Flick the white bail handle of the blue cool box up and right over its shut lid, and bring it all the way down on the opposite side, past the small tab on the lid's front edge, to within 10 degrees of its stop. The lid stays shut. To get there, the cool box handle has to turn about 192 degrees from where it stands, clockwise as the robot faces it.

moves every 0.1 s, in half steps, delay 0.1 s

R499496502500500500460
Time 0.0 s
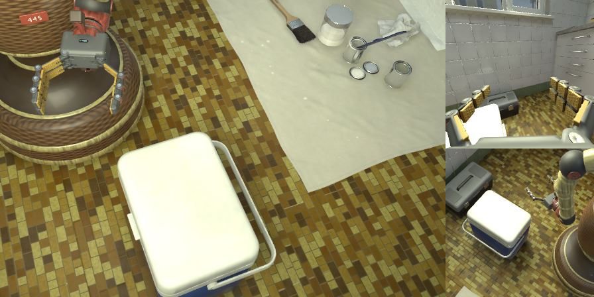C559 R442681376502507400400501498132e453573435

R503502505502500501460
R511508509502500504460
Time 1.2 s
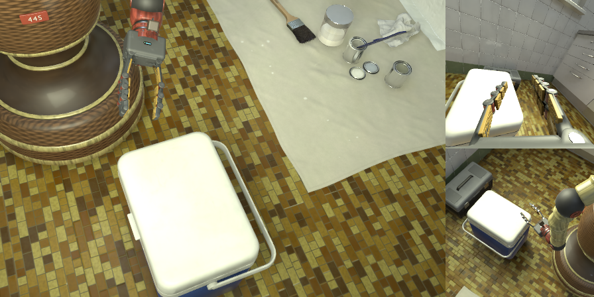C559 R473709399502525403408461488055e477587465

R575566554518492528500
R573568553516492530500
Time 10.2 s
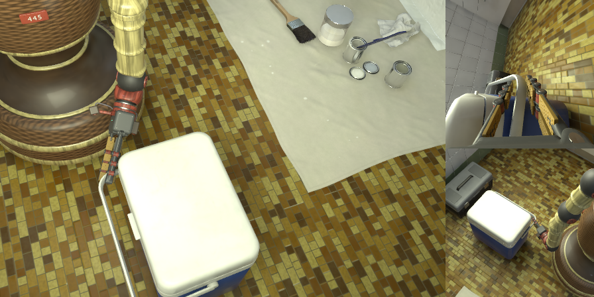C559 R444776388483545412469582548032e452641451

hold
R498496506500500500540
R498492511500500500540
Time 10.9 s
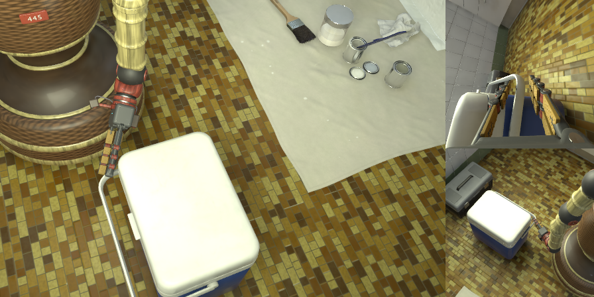C559 R443773394483545412468582548054e454638455

R499452544500500500540
R500444537500500500540
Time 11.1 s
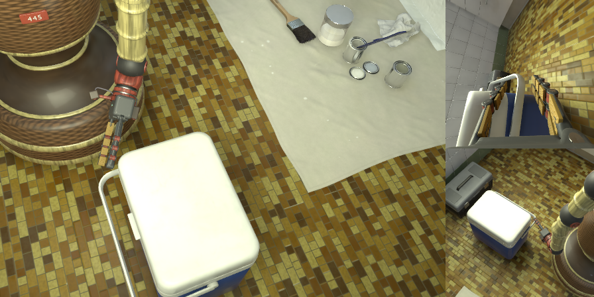C559 R443768399483545412468582548071e456633459

R499440526500500500540
R500440518500500500540
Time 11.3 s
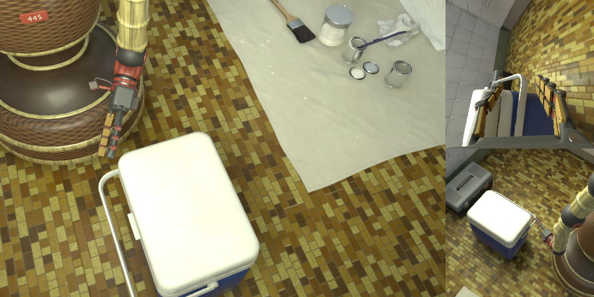C559 R443763402483545412468582548089e458627462

R500446513498502499540
R499454510497502500534
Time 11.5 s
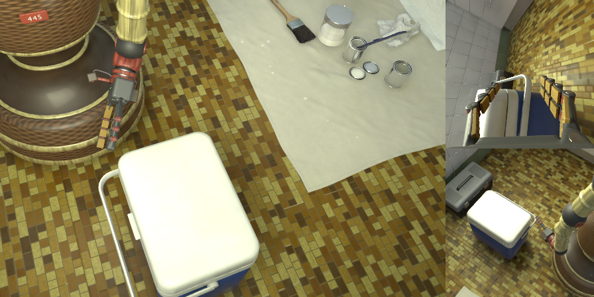C559 R443757404483545412468582548107e459621463

R499468504e526478501
R497480503
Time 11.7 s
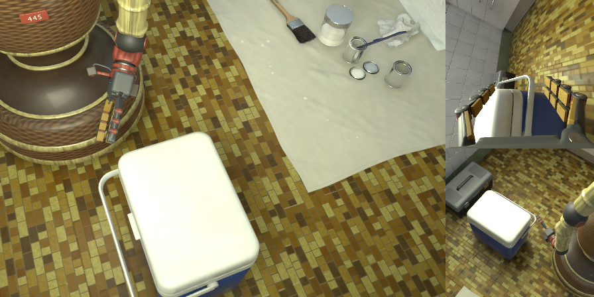C559 R443754404483545412468582548124e461619463

R500488500500500500500
hold
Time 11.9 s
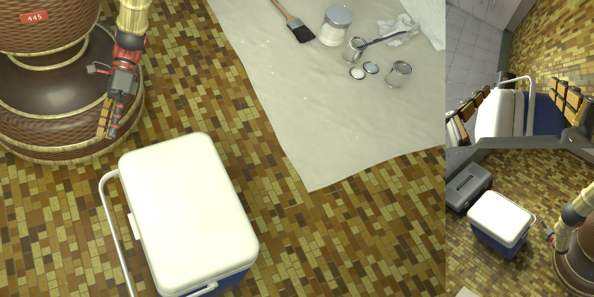C559 R443753404483545412468582548132e462618463

R500496500
hold
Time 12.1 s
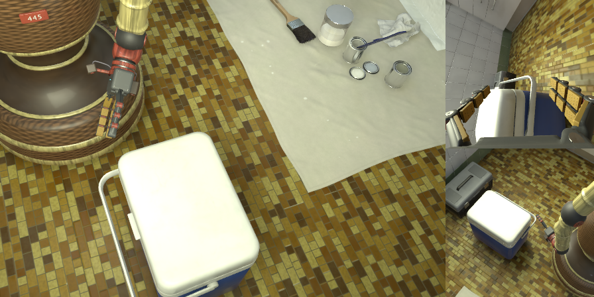C559 R443753404483545412468582548132e462617463

hold
hold
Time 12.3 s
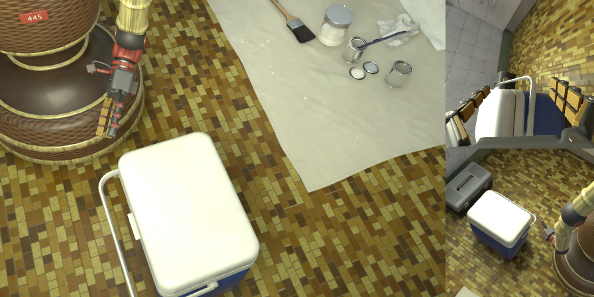C559 R443753404483545412468582548132e462617463

hold
hold
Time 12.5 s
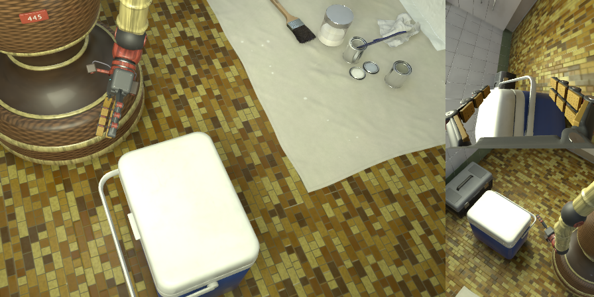C559 R443753404483545412468582548132e462617463

hold
hold
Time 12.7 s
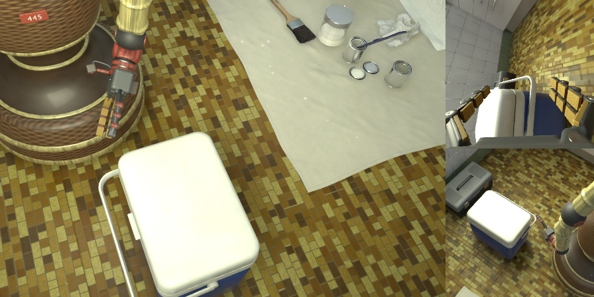C559 R443753404483545412468582548132e462617463

hold
hold
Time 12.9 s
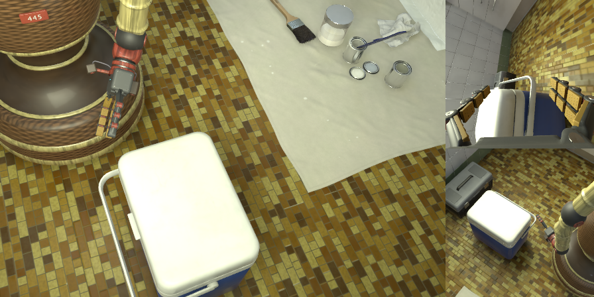C559 R443753404483545412468582548132e462617463

done
